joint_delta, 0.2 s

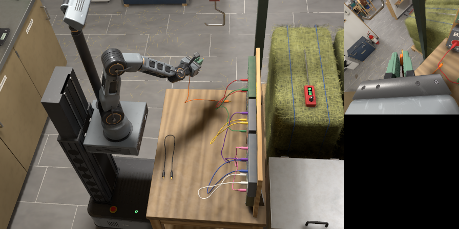R joints -28 9 124 -57 -36 -126, 466 318 289, 49 81 -32, 79 -57 -22, 12. Torso joints 524. Base. Camera 699 -1162 1812, -17 59 -79, 98 14 -10

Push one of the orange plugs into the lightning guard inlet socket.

R513428496393493618489 B500500500
